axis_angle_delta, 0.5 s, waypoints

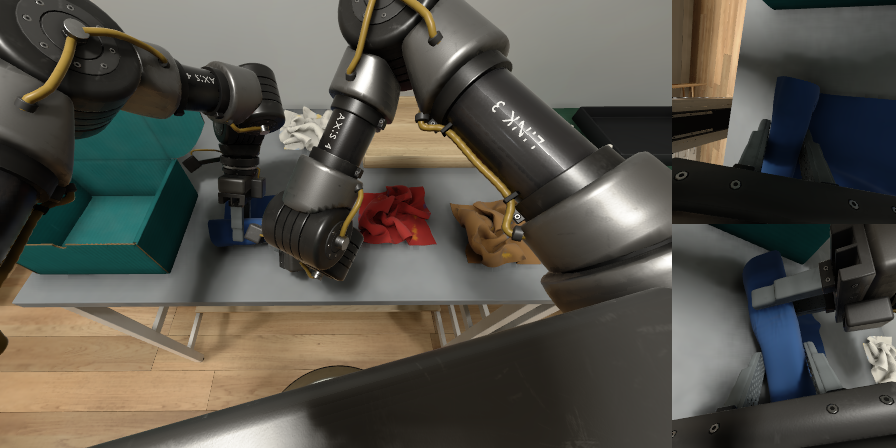R 455 28 44, 68 41 -61, 71 -17 68, 46. L 474 94 35, -53 23 -82, 80 -18 -57, 32. Base. Head -14 55. Camera 120 -17 514, 56 -14 -82, -24 -97 0

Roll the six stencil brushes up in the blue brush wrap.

right position: 0.1 0.0 -0.1; rotation: 0.47 -0.36 -0.80 0.4; gripper: 4.5
left position: -0.1 0.0 0.0; rotation: -0.42 0.71 -0.56 0.2; gripper: 3.0
base: 0.0 0.0 0.0
head: 0.2 0.0
